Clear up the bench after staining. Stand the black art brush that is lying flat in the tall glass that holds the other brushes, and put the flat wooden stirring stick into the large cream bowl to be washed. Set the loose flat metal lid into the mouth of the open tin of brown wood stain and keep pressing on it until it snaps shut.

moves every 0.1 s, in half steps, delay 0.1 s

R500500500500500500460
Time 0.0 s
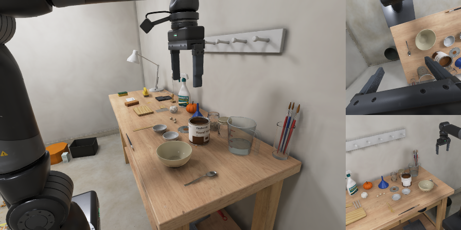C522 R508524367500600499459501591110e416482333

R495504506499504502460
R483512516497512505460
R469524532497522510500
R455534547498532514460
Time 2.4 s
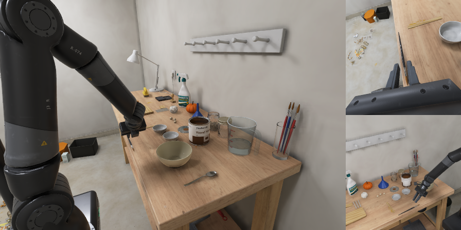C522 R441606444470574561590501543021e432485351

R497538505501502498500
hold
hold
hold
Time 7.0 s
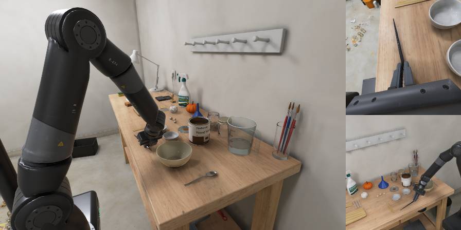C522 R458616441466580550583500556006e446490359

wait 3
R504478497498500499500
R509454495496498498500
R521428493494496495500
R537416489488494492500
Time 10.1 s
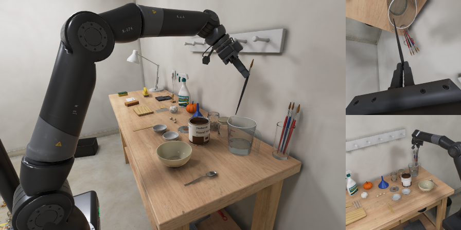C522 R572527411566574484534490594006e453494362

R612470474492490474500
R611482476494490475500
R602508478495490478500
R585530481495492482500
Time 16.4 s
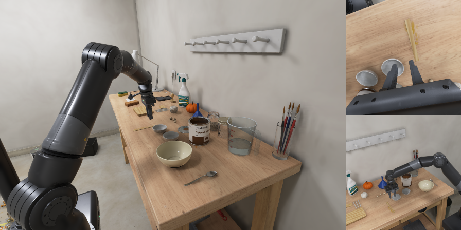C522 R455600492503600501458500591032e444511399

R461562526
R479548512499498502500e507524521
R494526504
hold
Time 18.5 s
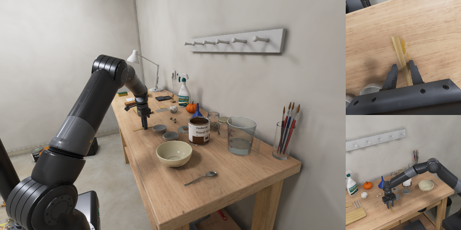C522 R449617497500600500456500590032e445518406

hold
hold
hold
hold
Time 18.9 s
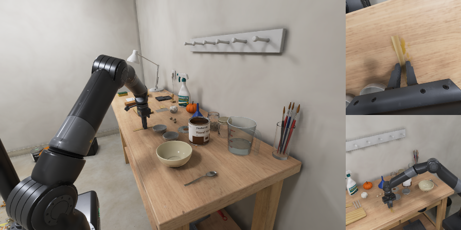C522 R449617497500600500456500590014e445518406

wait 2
R500480496
R503458490499498502500
R510434476498492504500
R518424458497488507500
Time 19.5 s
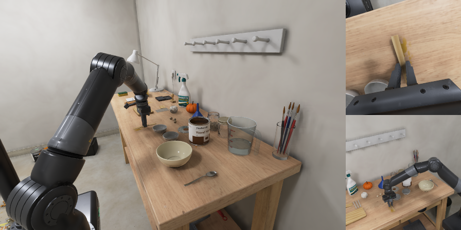C522 R450610494499600499454500589014e445514402

R525426434495484511500
R534440416493478514500
R536454406490474515500
R538462403488474516500
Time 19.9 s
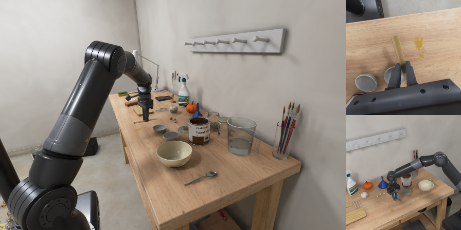C522 R457596477490599493440500580014e450505389

R540468399486474515500
R541472397486472515500
R542474396486472515500
R542476396486472515500
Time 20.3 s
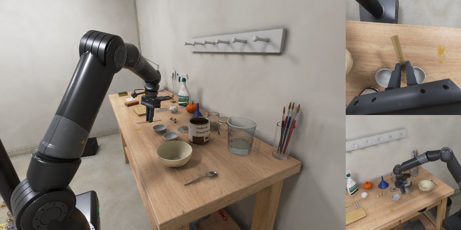C522 R464591458483597483427500569014e453500377

R544476395485472513500
R544478395483472512500
R544482395484472510500e507486457
R546482396484474510500
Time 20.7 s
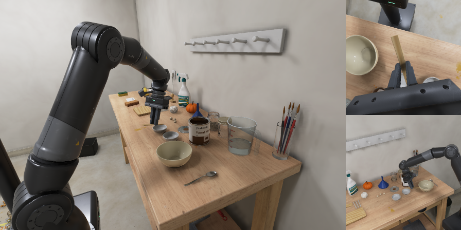C522 R473587437480593469416500553014e454496368

R546482396485476508500
R546484396486478506500
R547488394487480505500
R546490396488482506500
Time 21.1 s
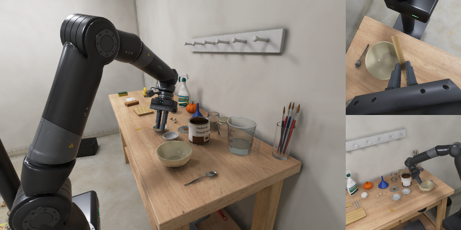C522 R483584416481589457408500540014e453492359

R543496403489486504500
R538504412490488502500
R529512436493490501500
R517518460
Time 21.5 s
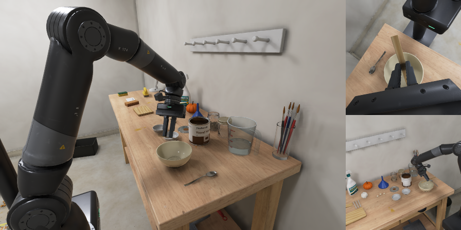C522 R491584399484585450405500531014e451490353

R509514482
hold
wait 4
R499502502
hold
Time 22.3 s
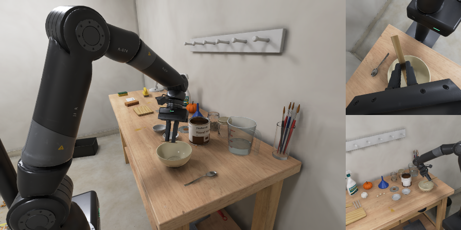C522 R492586397484585450405500531014e451490353

hold
hold
R500516500
R498534499
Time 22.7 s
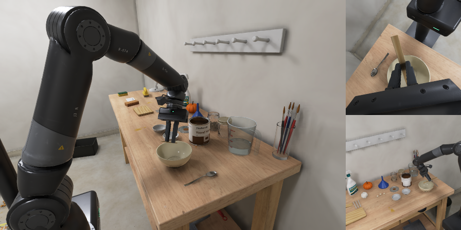C522 R492587397484585450405500531014e452491353

R499554497
R501562498
R501560498
R500548500
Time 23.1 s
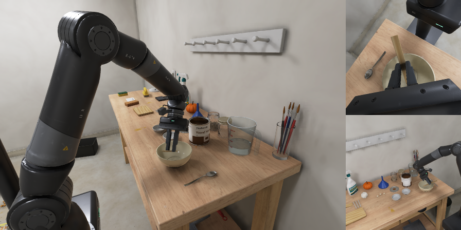C522 R492600396484585450405500531014e457493356

R499536502
R499528502500500500512
R500516500
hold
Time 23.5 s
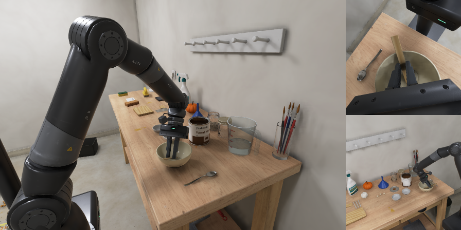C522 R492605396484585450405500531014e460495358

hold
hold
hold
hold
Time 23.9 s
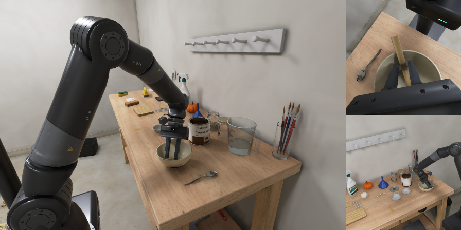C522 R492605396484585450405500531026e460495358

hold
R502478505
R503454512
R506428525503498499500
R510414538505498498500
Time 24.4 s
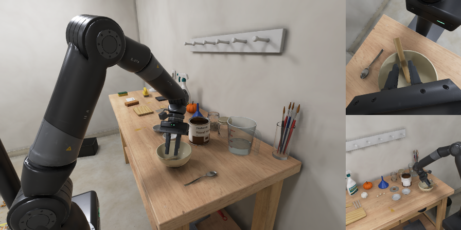C522 R493597399484585450405500530026e457494357

R514414558508498497500
R519426576511496496540
R523448595516494494540
R526470608520494494540e529520527
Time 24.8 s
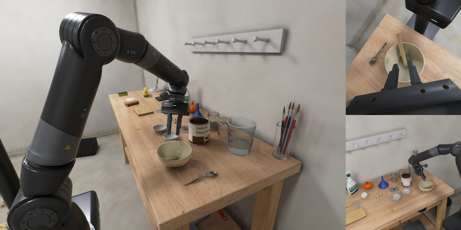C522 R496582414488589457404500528030e455494359

R527488613523494493540e535526533
R527496615526494492540e534528536
R525500619528494493540
R528502618528494493540
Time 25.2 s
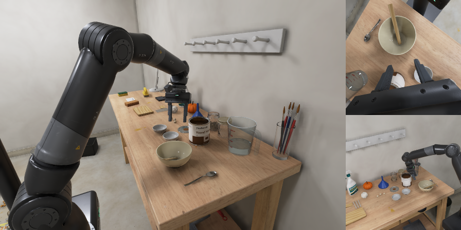C522 R501580437493596473403500524066e462500367

R528502618526494492540
R528502618523494493535
R526504617520496494500
R525508614520496494500
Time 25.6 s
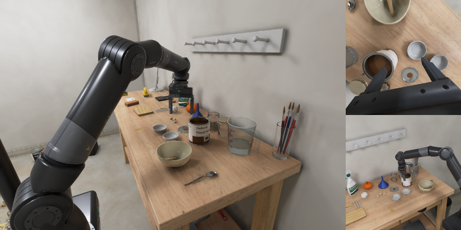C522 R506580461497599488402500520102e468508378

R523528609518496495500
R522552597515496496500
R517580575
R512596553505498498500
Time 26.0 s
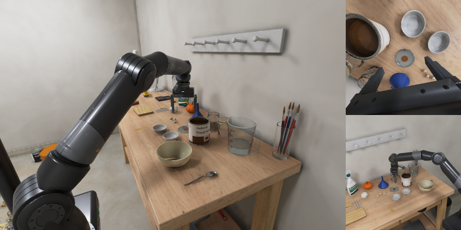C522 R510589481499600498402500517110e472520390

R509606531504500497500
R503600517
R501580507503500499500
R501556503e517518502
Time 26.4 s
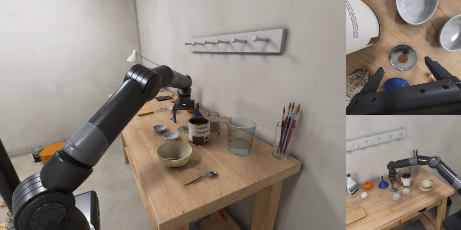C522 R511609486500600499401500517110e475528395

R503528499
hold
hold
hold
R501508503
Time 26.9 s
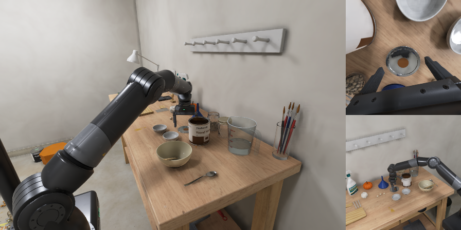C522 R511612486500600500401500517110e477529395

R501518503
R501524503
R500520500
R500512500
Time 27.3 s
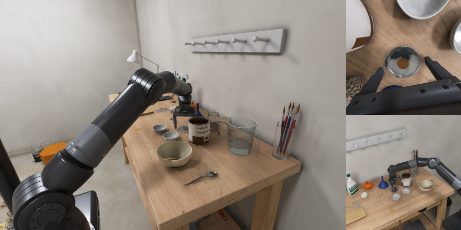C522 R511616486500600500401500517110e477531396

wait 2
R500500500500500500460
R500500500500500500460
R500500500500500500460
hold
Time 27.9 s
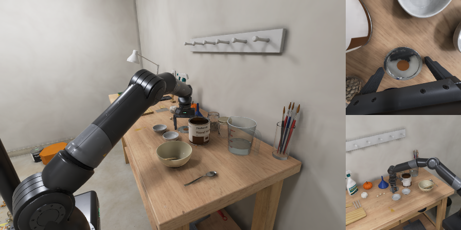C522 R511617486500600500401500517110e477531396

R500498500500500500460
R500498500500500500490
R500500500500500500490
R500500500500500500490
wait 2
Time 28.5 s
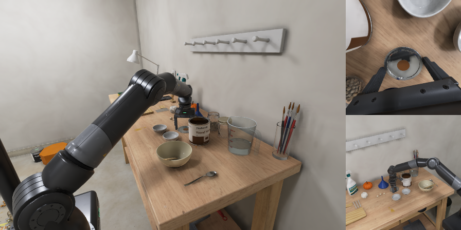C522 R511617486500600500401500517101e477531396

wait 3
R498478499
R499452497
R503420495
R505402489
R508388479
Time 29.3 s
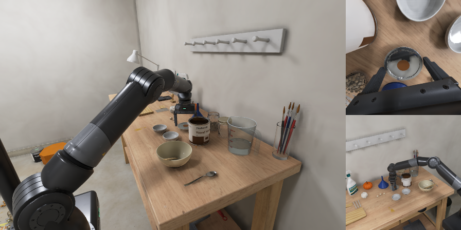C522 R512606485500600500401500517101e475526394

R512390470
R522396455
R527408440
R534428421
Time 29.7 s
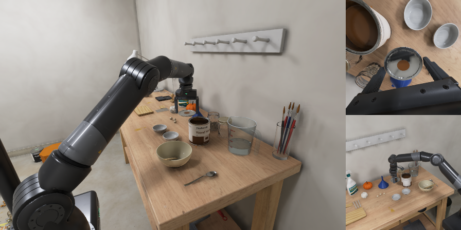C522 R515584478500600500401500517101e473518386

R539450410
R543478403
R542502409e508470433
R532518429
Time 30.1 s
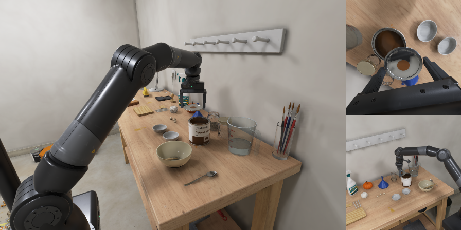C522 R523576460501600500401501517101e473509372

R520522454
R508514479
hold
R500500500
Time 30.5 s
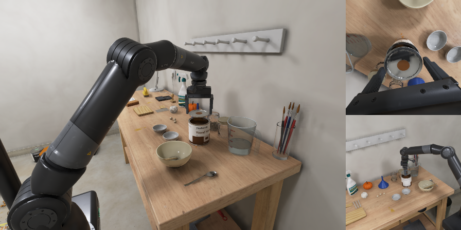C522 R527579452500600500401500517101e474508368

hold
R500502500
R500512500
R500524500
R500530500
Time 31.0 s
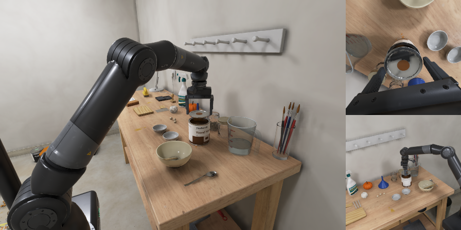C522 R527581452500600500401500517101e475508368

R500528500
R500522500
R500516500500500500510
R500510500
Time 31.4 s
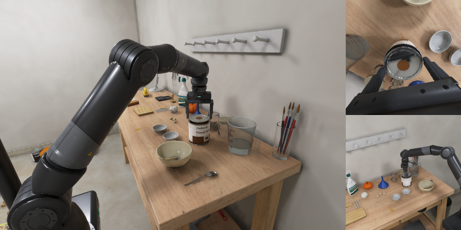C522 R527586452500600500401500517101e475509368

hold
hold
hold
hold
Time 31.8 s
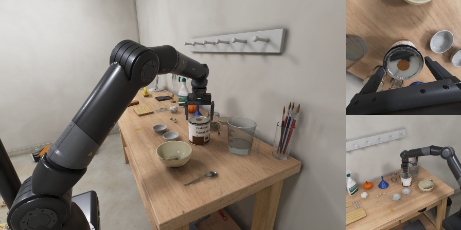C522 R527587452500600500401500517110e476509368

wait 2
R500490500
R500482500
R500480500
R500486500
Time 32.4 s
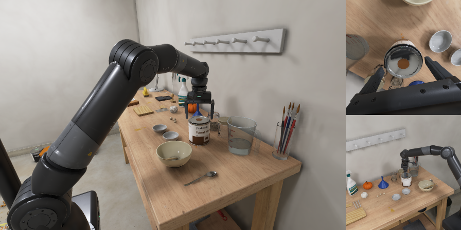C522 R527584452500600500401500517110e475509368

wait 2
R500500500500500500460
R500500500500500500460
R500500500500500500460
hold
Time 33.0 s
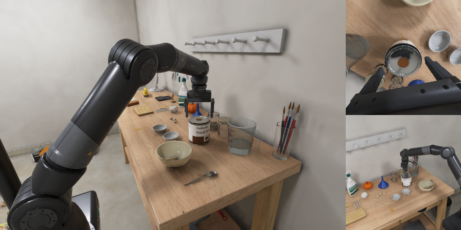C522 R527584452500600500401500517110e475508368

R500500500500500500460
R500500500500500500460
R500500500500500500461
hold
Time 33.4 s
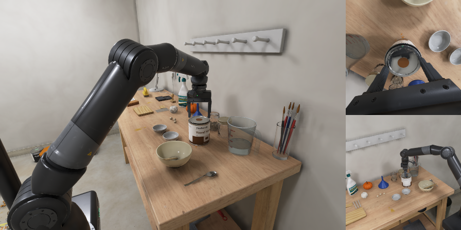C522 R527584452500600500401500517075e475508368

hold
hold
hold
hold
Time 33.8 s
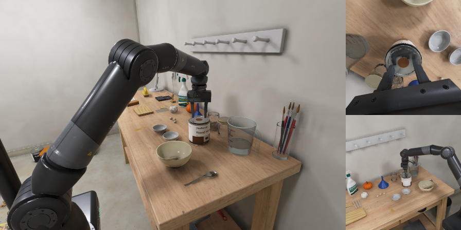C522 R527584452500600500401500517049e475509368

hold
R500508500
R500516500
R501522498
R498520499
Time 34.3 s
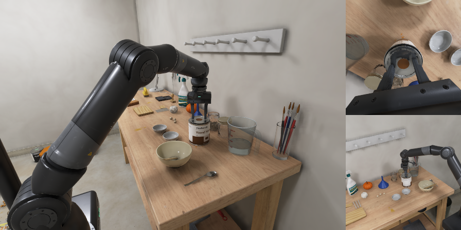C522 R527586452500600500401500517049e475509369

R500522500
R500530500
R500536500
R500542500
hold
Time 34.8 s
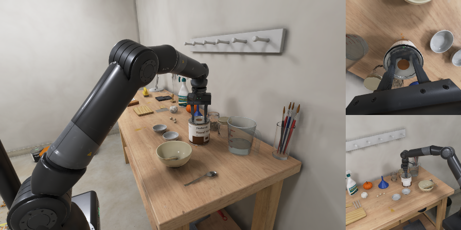C522 R527587452501600500401501517049e475509368

hold
R500524500
R498504499499500502540
R495472496500500500540
R489436490500500500540
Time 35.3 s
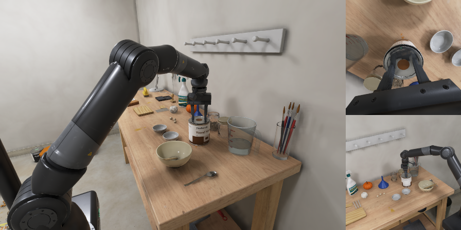C522 R526583451500600500401500517054e475508368

R476414477500500500540
R463418462500500500540
R451426450500500500540
R445436444502500501534
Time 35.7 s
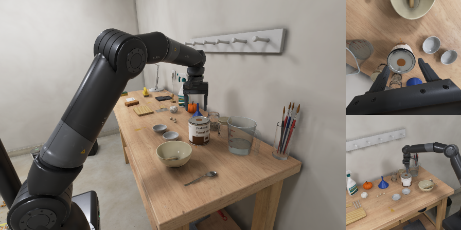C522 R519568443501600500402501517090e466500361

R443448444
R448456446
R460468458
R472478471
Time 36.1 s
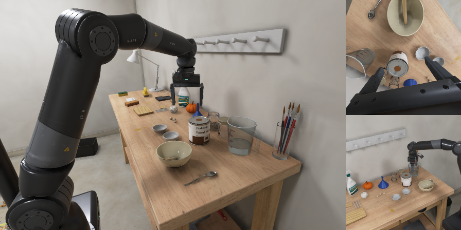C522 R510560434501600501402500517110e453491352

R485490484
hold
hold
hold
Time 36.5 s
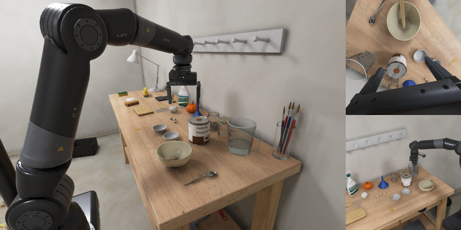C522 R508559432500600500402500517110e451490350

hold
hold
hold
hold
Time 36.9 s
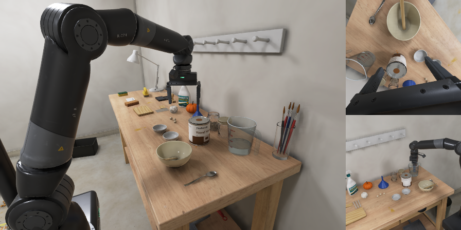C522 R508559432500600500402500517110e451490350

hold
hold
hold
hold
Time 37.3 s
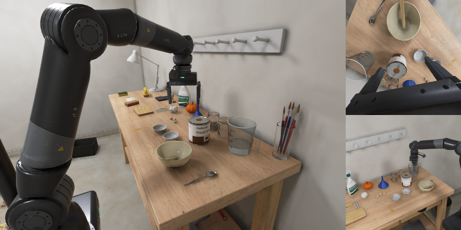C522 R508559432500600500402500517110e451490350

done
